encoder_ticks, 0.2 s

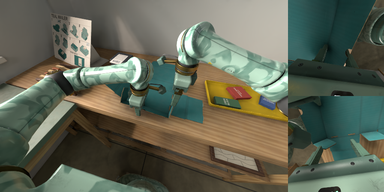R joints 99 19 -75 98 136 -131 39, 495 -48 95, -3 1 -100, 100 -6 -3, 90. L joints 85 29 -74 116 124 -128 34, 441 93 16, -2 -1 -100, -100 8 2, 53. Torso joints 201. Base. Head 14 50. Camera 201 19 409, 62 15 -77, 24 -97 0
3174,2266,1199,3162,3593,560,2493,90,3017,2383,1201,3367,3457,593,2438,53,201,0,0,2048,2203,2620

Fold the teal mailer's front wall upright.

3159,2268,1200,3175,3564,564,2494,90,3013,2379,1198,3360,3440,595,2444,43,200,0,0,2048,2203,2620
